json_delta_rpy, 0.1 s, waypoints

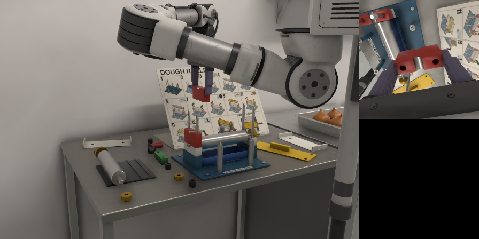R 534 -274 221, 1 0 -100, 71 -71 1, 71. Base. Camera 266 776 400, 30 -92 -25, -95 -31 0

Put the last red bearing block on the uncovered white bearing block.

{"arm": {"position": {"x": -95.2, "y": -13.0, "z": 4.3}, "rotation": {"roll": 0.1, "pitch": 0.5, "yaw": 0.5}, "grip": 0.56}, "base": {"forward": -0.3, "left": -0.3, "turn_left": 0.0}}
